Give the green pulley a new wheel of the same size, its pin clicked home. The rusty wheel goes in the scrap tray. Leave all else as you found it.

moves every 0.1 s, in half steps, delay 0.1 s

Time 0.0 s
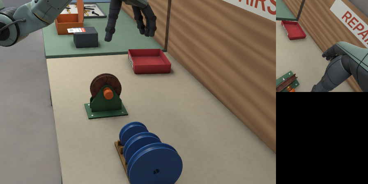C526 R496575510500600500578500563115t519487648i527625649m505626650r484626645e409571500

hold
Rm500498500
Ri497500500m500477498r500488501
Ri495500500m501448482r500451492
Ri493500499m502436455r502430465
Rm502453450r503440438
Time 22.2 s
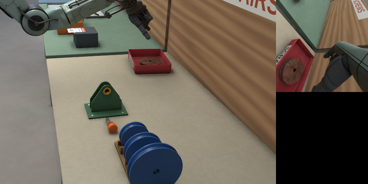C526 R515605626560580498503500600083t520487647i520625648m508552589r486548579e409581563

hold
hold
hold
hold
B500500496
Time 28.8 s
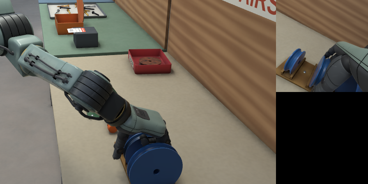C526 R510629435502597522595491529082t520487647i520624648m508552589r486548579e421567469

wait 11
Rt500505501i500496501
Rt500509501i500490501
Rt500509501i500490501
Rt500506500i500493500
Rt499505500i499498500
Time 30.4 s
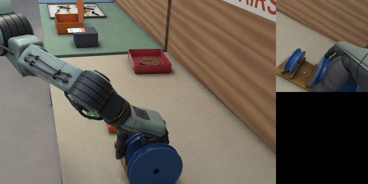C526 R510629435502597522595491529070t520495649i520615650m508552589r486548579e421567469

Rt499506500
Rt500503501i500496501
Rt500512501i501484501m500500498r500500499
Rt501522501i502474501m500499496r500500496
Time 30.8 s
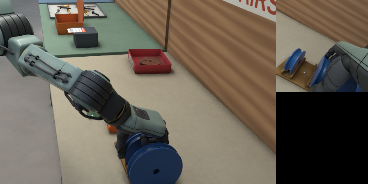C526 R510629435502597522595491529065t520500648i519614649m508552589r486548579e421567469

Rt501529500i502470500
Rm500500496r500500496
R500482500t501529499i502472499m500500496r500500497
R500458500m500500496r500500497
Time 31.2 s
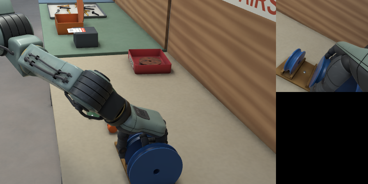C526 R511629435502597522595491529059t520502649i520609650m508552586r486548576e421567469

R500432500i502472499m500500496r500501497
R500416500m500500496r500501497
R499410502
R498412504m500500497r500501497
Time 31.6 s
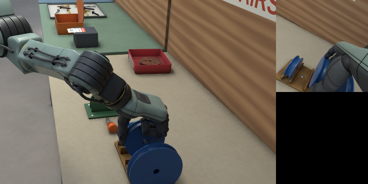C526 R511616435502598522595491528059t520503649i520608650m508552580r486549571e421568469

R494424519
R485434544m500501498r500501498
R474456567
R467480582
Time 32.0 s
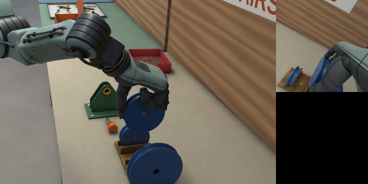C526 R509600439503598522595491528059t520503649i520608650m508552577r486550568e420570471

R465498592m500501499r500501499
R464502594
R464502594
R464500594
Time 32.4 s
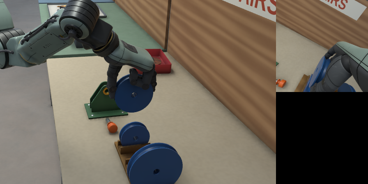C526 R501597459503598521596491528060t520503649i520608650m508554576r486551567e413583483

R462500593500500500500
R462502595
R463502595
R464502594
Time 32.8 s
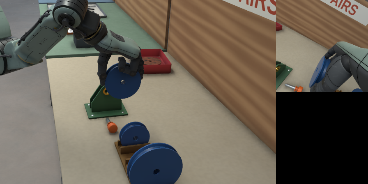C526 R493598479503598521596491528060t520503649i520608650m508554576r486552567e405593496

R465500592
R463500591
R462502593
R465504592
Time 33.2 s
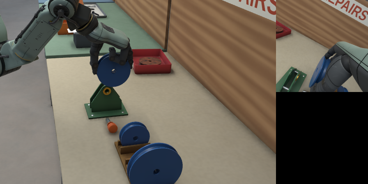C526 R485598500503598521596491528060t520503649i520608650m508554576r486552567e397599507

R472512573
R483528543
R491526520
R498512505
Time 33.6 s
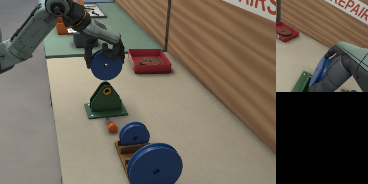C526 R479601515503598521596491528060t520503649i520608650m508554576r486552567e388603516

R500500500500500500500
hold
hold
hold
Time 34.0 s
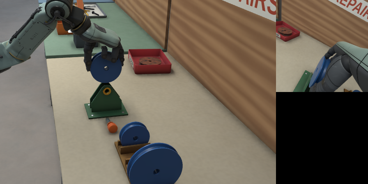C526 R478604517503598521596491528060t520503649i520608650m508554576r486552567e386604517

R502502496
R502508495
R501512498
R500512500
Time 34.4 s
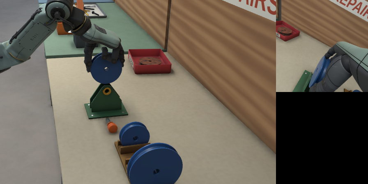C526 R479604516503598521596491528060t520503649i520608650m508554576r486552567e386604517

R500506500
hold
hold
hold
R497518501
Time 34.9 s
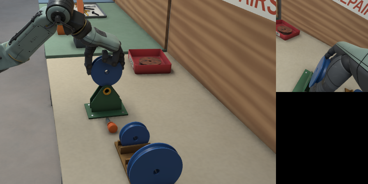C526 R479607516503598521596491528060t520503649i520608650m508554576r486552567e385604517

R497538501
R500548500
R500546500
R500542500
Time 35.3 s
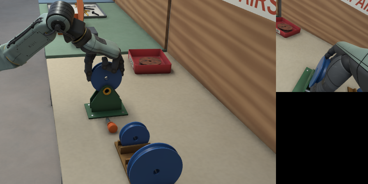C526 R479614516503598521596491528060t520503649i520608650m508554576r486552567e381605519

R500534500498500499500
R498526499
R498518499
hold
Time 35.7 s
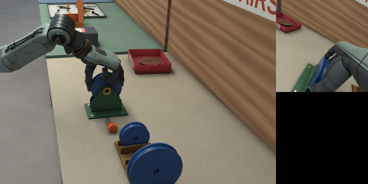C526 R479622516503598520596492528060t520503649i520608650m508554576r486552567e377606520

R500500500
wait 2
Rt501514500i501486500
Rt500499500i500499500
Ri500501500
hold
Rt500500501i500501500
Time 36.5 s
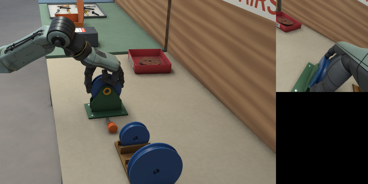C526 R479623516503598520596491528062t520501649i520610650m508554576r486552567e377606520

Rt500499500i500501500
Rt500495500i500506500m500500501r500500501
R501496498t500490499i500511499m500501505r500498506
R503484493t500489499i500512499m500499508r500497508
R506472481t500492499i500509498m500500507r500497508
R512478459t500498499i500503499m500499506r500499506
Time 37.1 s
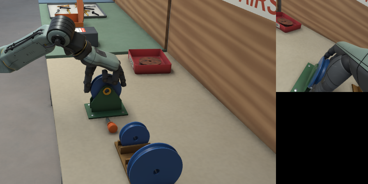C526 R479622515503598520596491528078t520491648i520621650m508554581r486549572e378605520

R517492438m500499506r500500504
R519506429493500501500r500500503
R519514429485502500500
R514524434476502500500
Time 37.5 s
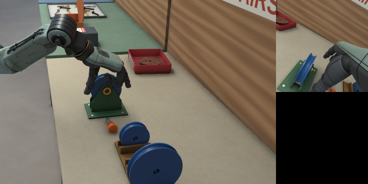C526 R482619505503598520596491528081t520488647i520623649m508553588r486548578e385604515

R510530439471500500500
R510532443470500499500
R510530448472502498500
R507522459478502499500
